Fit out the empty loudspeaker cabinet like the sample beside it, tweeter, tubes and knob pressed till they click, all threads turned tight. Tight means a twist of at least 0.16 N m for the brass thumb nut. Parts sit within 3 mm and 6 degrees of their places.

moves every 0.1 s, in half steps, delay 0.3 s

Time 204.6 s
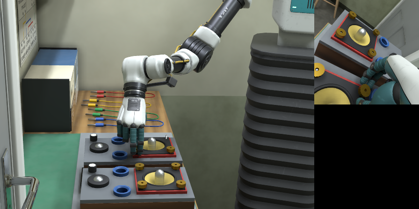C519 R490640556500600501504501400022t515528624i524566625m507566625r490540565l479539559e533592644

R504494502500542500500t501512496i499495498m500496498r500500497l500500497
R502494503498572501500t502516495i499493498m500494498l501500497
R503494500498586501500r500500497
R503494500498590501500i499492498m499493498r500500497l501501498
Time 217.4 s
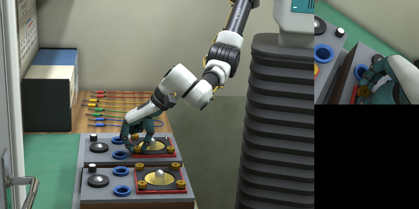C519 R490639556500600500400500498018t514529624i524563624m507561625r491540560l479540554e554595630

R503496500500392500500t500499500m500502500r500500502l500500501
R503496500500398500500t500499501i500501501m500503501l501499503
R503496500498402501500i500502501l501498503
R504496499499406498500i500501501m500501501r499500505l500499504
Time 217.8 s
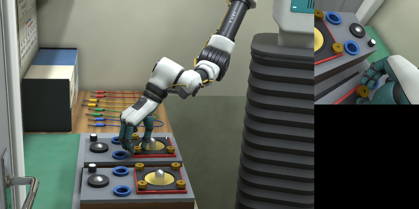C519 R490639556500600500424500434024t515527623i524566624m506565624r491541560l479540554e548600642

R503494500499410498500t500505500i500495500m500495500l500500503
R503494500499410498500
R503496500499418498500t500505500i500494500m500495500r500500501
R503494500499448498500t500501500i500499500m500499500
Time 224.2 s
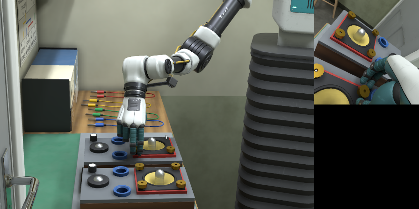C519 R490640556499600500511500401021t515529624i524565625m507565625r490540565l479539559e532589642

R502496503500538500500t501514495i499496498m499495497r500500497l500500497
R502496503500570500500t501517494i499493498m499494497l501500497
R504494502500584500500r500500497
R504494499498588501500t501514496i499494499m500492498r500500497l501501497
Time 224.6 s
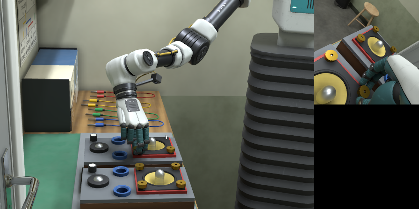C519 R490640556500600500537500407018t516529625i524564625m506562625r490540566l479539560e530585638

R503494498498592501500i499493498m500492497
R502494499500598500500r500500497
R500496500500600500500t503515496r500500497l500500498
R501496502501606502500
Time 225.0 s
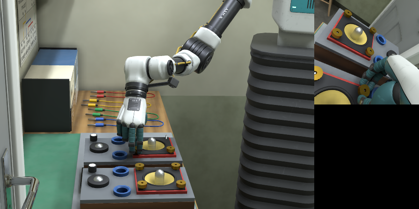C519 R490640556500600500473500404014t514532624i524562625m506561625r490540561l479539556e539597647

R501494502501610502500i498495498r500501497l500500498
R500496500501610502500
R500494500501608502500t502512496m500495498
R501494502501574502500t501505499i500498500m500498500r500500501
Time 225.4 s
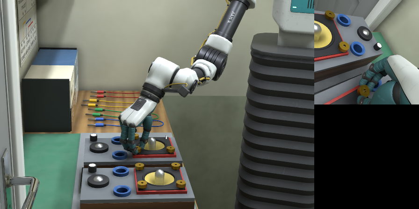C519 R490640556501600500421501439014t515532624i524561625m506561624r490540559l479540553e549600641

R500494503501528502500t500499500i501501500m500501500r500499501l500500501
R500494503503468500500t501498500i501503500m500503500
R500496503503418500500t501496500i501506500m500505500
R502496503500392500500i500504501
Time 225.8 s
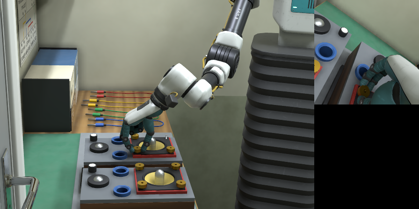C519 R490640556500600499400500507015t514531624i523561625m506561625r491541557l479540552e555592626

R502496503500386500500i500502500m500503500
R503496500500392500500t500499500m500502500r500500502l500500502
R504496499500396500500t500499500i500501500
R504498499500402500500m501502501r499501505
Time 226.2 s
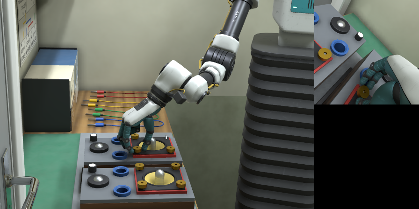C519 R490639556500600500413500451024t515527625i524566625m506566625r491540558l479540553e549599640

R503496500499406498500t500499500r499500504l500500502
R503496500499408498500t500506500i499497501m501496501r500500506l501499505
R501494502499408498500t500506500m500495500
R501496502502412499500i500495500m500494500
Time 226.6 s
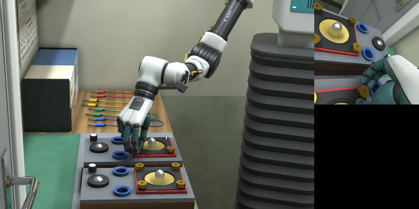C519 R490640556499600500461500408026t515526624i524567625m506567625r490540560l478540555e541598646

R503494500500430500500t500502499i500499499m500499499
R506494501499466498500t500507498i500497499m500497499r500500498l500501499
Rt501513496i499495498m499495497r500500497l500500497
R504494502m499496498l501500497
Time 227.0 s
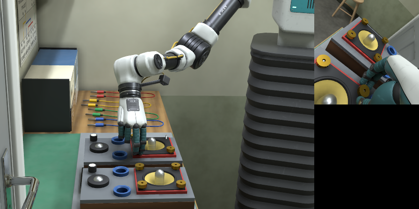C519 R490640556499600501532501405018t515530625i524564626m506563626r490540566l479539560e530585638

Rt501509497i499497499r500500497l501500497
R503494500500518500500t501510497i499496499r500500497l501501497
R503494500500552500500
R503494500500576500500t502513496i499494498m500495498r499500497l500500498
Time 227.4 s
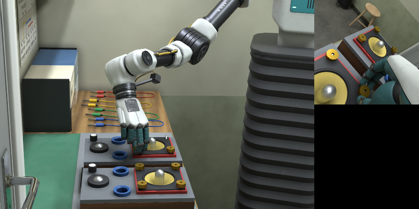C519 R490640556500600500540500408015t515532624i524562625m506562624r491540564l479539557e530584637

R503494500498586501500t502515495i499493498r499500497l500500498
R503494500498590501500t502516495m500494498l500500498
R503494500498592501500r500501497l500501498
R502494499500594500500
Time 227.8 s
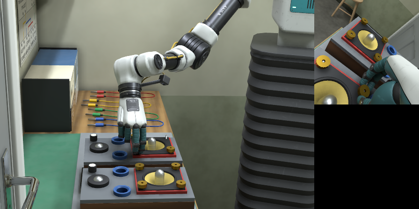C519 R490640556500600501501501400015t515532624i523562625m506561624r490540560l479540554e535593646

R500494500500598500500l500501499
R500496500501604502500
R500496500501610502500i499493498r500501499l500501499
R501494502501612502500
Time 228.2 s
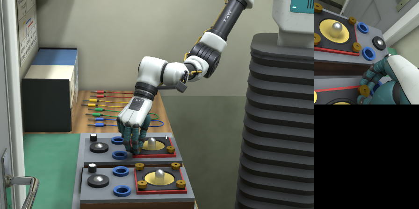C519 R490640556501600500438500421014t515532624i523562625m506561624r490541557l479541552e546600644

R501494502501604502500t501511497i499495499m500497499
R500494503504566502500t500503500i500499500m500499500
R500494503503516500500t500499500i500502500m500501500r500499501l500499501
R500494503502458499500t501497500i500504500m500503500
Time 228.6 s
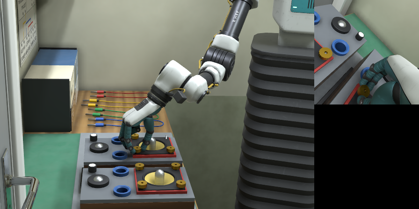C519 R490640556501600499401500488014t515532624i523562625m506561624r490542556l478542551e555594628

R501496504500412500500t501497500i500505500m500504500
R501496504501392502500i500503500
R502498503501388502500t500499500m500502500
R504498499500392500500t500499500i500501500m500503500r500500502l501499503
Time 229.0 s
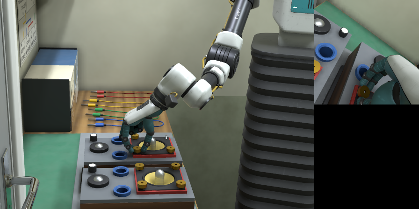C519 R490640556501600500400501494019t514529624i523564625m506562624r490541557l478541552e554594629

R504498499500398500500t501498500r500500506
R503496500500402500500i500501500
R503496500499406498500i500501500r500500503l500500502
R503496500499408498500t500505500i500496500m501496500r500500504l500499505
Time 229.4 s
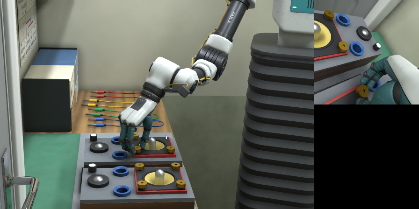C519 R490640556500600500441500419025t514527624i523567625m506566625r490541558l478540553e543599645

R504496502499410498500i500496500
R502496503502412499500t500505500
R502494503500440500500t500504500i500496500m500496500
R506494501499478498500t500505499i500498500m500499500
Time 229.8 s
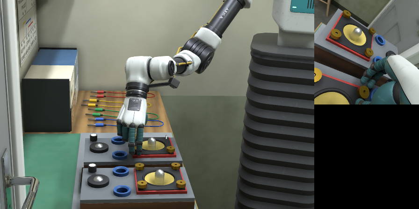C519 R490640556499600500505500400023t515528624i523566625m506566625r490540564l479539558e532590643

R504496502499522498500t501511497i500496499m499496499r500500497l501501498
R502496503500560500500t501517494i499494498m499495497
R502496503500580500500l501500497
R503496500500586500500t502516495i499492498m500493498r500500497l500500497
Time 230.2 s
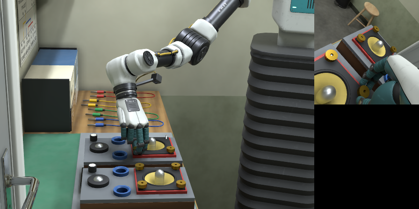C519 R490640556500600500536500407017t515530625i523562625m507563625r490540566l479539559e530586640

R503496498500588500500t502514496
R502496499498592501500r500500497l500500498
R502496499498596501500t503515495m500493497r500500497l500501498
R501496502500602500500
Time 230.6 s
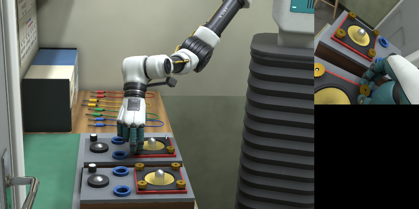C519 R490640556500600500480500402014t515533624i524562625m506562624r491540562l479539556e538596647

R501496502503606500500m500494497r499501497l500501498
R500496500503610500500
R500496500501612502500m500495498l500501498
R501496502501592502500t501509498i499496499m500497499l500500499
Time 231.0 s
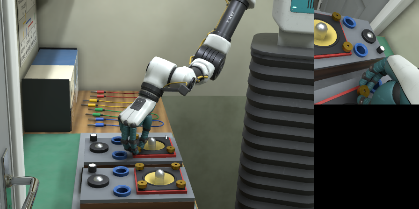C519 R490640556501600499427500432014t515532624i524561625m506561625r491540559l479540554e547600643

R500494503501552502500t500501500i500501500m500499500r500500501l500500501
R500496503501500502500t501498500i500503500m500502500
R500496503502440499500t501497500i500505500m500504500
R502496503502404499500t501496499i500506500m500506500r500500502l500500501
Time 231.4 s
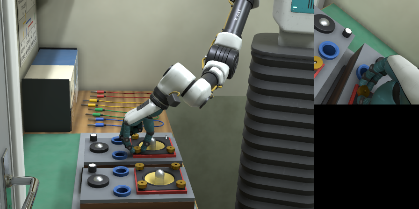C519 R490640556500600499400500500014t515532624i524561625m506561624r490541557l478541552e555593627

R502496503500390500500t500496499m500506500r500498503l500500502
R504496502498392501500t500497500r500498503l500500503
R503496500500396500500t500499500r500498503l501499504
R504498499500400500500m500500501r500500502l501498503
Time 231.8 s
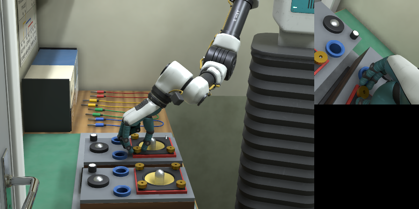C519 R490640556500600500408500460024t515527624i524566625m506566625r490541559l478541554e551599638

R504496499499404498500r500500502l501499503
R503496500499408498500i499501500
R503494500499408498500t500504500i499496500m500495500r500501503l500500502
R503496500499410498500m500494500
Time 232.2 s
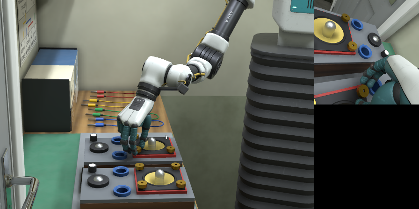C519 R490640556499600501452500412028t515525624i524568625m506569625r490539563l478540557e542598646

R503496500499416498500
R506494501499448498500t500503500i500496500m500496499
R504494502499486498500t499500501m500498500
R502496503500530500500t500503499i500499500m500498499l501500499
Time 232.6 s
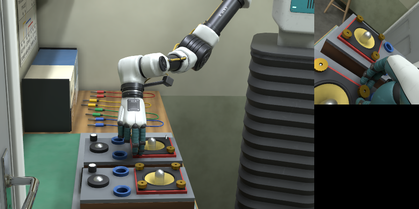C519 R490640556499600500517501401022t515528624i523565625m506565626r490539565l478539560e532590643

R502496503500564500500t501509497i500498499m500496498r500501498l501500497
R505496504500582500500t501515495i499495498m499493497r500500497
R504496502500588500500i499494498m499492497
R503496500500588500500t502513497i499493498m499490496r500500497l501500497
